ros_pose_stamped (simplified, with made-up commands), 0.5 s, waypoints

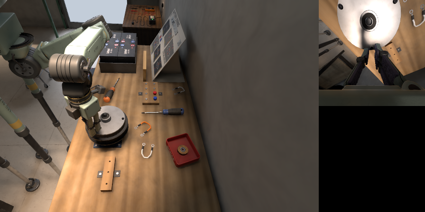R 518 -377 129, 0 0 -100, 74 -68 1, 15. Camera 649 -766 636, 18 66 -73, 98 -19 7
pose: {position: {x: 0.5182, y: -0.3770, z: 0.1286}, orientation: {x: 0.915, y: 0.402, z: 0.001, w: 0.003}}
gripper: {position: 0.0150}

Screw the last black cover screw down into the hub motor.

pose: {position: {x: 0.5191, y: -0.3774, z: 0.1192}, orientation: {x: 0.869, y: 0.496, z: 0.002, w: 0.002}}
